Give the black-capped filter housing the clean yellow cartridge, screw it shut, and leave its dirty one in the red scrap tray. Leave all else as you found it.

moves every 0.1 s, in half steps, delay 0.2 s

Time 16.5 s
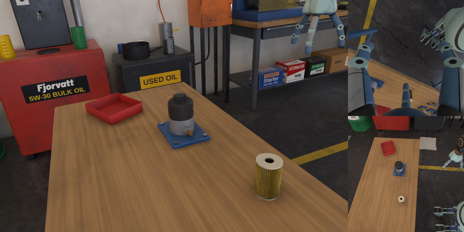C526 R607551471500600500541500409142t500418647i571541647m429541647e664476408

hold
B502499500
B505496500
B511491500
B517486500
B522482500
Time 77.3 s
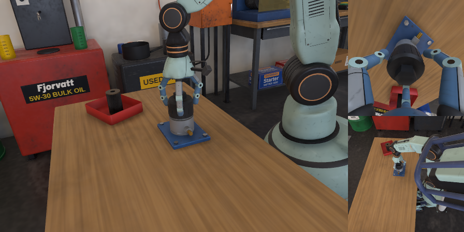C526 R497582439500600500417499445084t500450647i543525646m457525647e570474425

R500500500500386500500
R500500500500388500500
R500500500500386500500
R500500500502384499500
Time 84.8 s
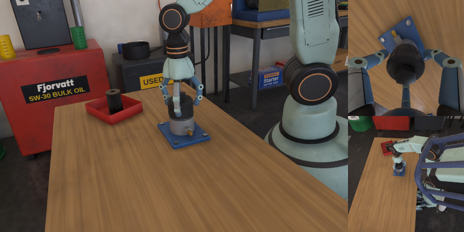C526 R497583439500600500578500437083t500451646i543525646m457525646e570474425

R498500501500502500500t500505500i496498500m504498500
R498500501500510500500t500505500i496498500m504498500
R500500500500548500500t500500501i499500500m501500500
R500500500498588501500t500511498i485491497m515491497
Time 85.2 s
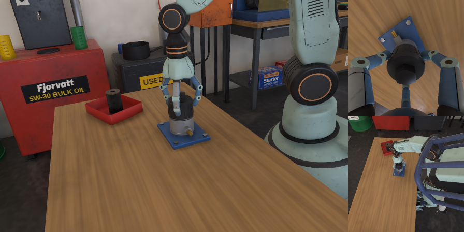C526 R497583439500600500576500435073t500456646i539522646m461523646e570474425

R500500500498608501500t500523494i471483490m529482490
R500500500500616500500t500531489i462479483m538477483
R500500500500616500500t500527491i466481485m534479485
R500500500498614501500t500523493i470484488m530482488
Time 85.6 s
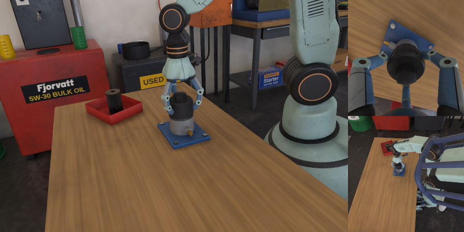C526 R497583439500600500510500400068t500458646i537520646m463522646e570474425

R500500500498618501500t500520495i473486491m526484491
R500500500500616500500t500518495i475488492m524485492
R500500500500614500500t500516496i477489493m522486493
R500500500498616501500m521487493
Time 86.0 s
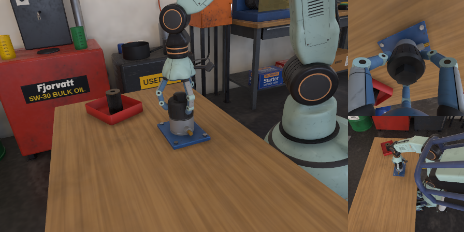C526 R497583439500600500439500421068t500458646i537521646m463522646e570474425

R500500500498618501500i478489494m521487494
R500500500500616500500
R500500500500614500500
R500500500498614501500
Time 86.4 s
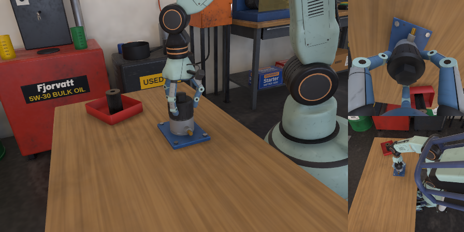C526 R497583439500600500400500496069t500458646i537521646m463522646e570474425

R500500500498614501500
R500500500500616500500
R500500500500618500500
R500500500500616500500
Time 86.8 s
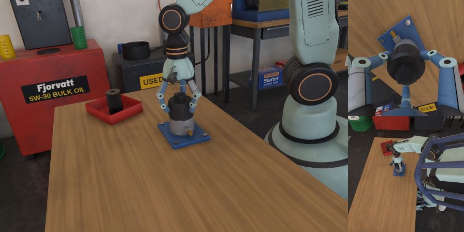C526 R497583439500600500440500580069t500458646i537521646m463522646e569474425

R501500502498616501500
R500500500498614501500
R500500500500614500500
R500500500500602500500
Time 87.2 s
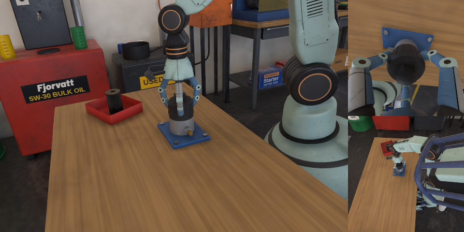C526 R497583439500600500523500597069t500458646i537521646m463522646e569474425

R500500500501564502500
R500500500501524502500i477490493m522486493
R500500500500504500500
hold
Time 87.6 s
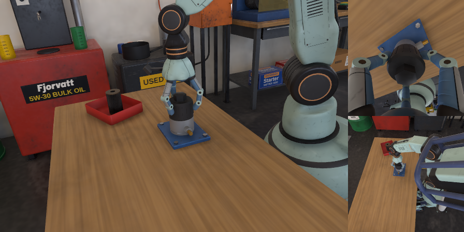C526 R497583439500600500566500575069t500458646i537521646m462522646e569474425

Rt500512498i483492496m517490496
Rt500504499i494497499m506497499
R502500499500498500500t500499500i501500500m499501500
Rt500497500i503501500m498502500
R500500500500490500500t500495500i504502500m496502500
R500500500500452500500t500493500i506503500m495503500
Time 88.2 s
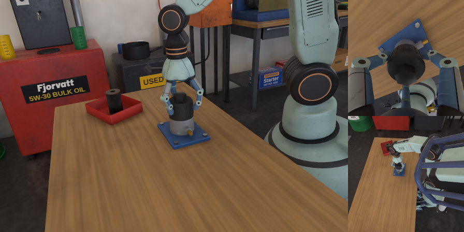C526 R497583439500600500566500575072t500456646i538522646m461522646e569474425

R500500500500410500500t500495500i504503500m496502500
R500500500500390500500m498501500
R500500500500386500500
R500500500500386500500
